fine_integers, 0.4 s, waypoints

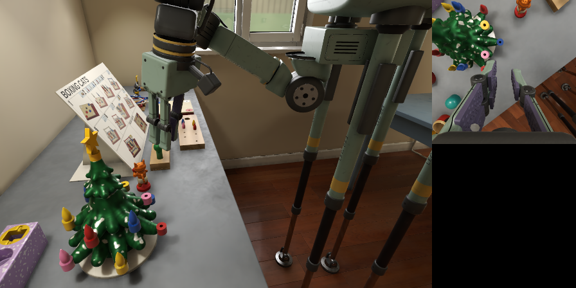R 558 347 228, 20 -8 -98, -43 -90 -2, 22. Base. Camera 432 728 422, 7 -87 -48, -100 -9 1
55821,34677,22842,30141,-6915,3272,2155,0,0,0

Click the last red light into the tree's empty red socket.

56103,18678,22379,29923,-7222,3124,2155,1,11,0
